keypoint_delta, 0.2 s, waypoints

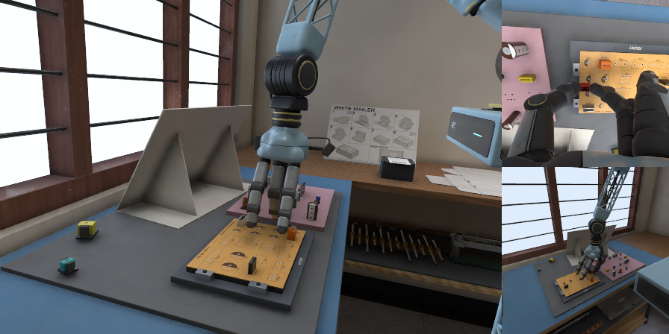R 74 250 679, -2 100 -7, -31 -7 -95, 15, tips 0 -20 175, 30 103 174, 0 18 177, -30 95 175. Base. Camera 330, 1 23 97, 100 -6 0

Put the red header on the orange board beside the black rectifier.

R494500436495499485504501512t500507497i500506496m500488496r500500500 B500500500
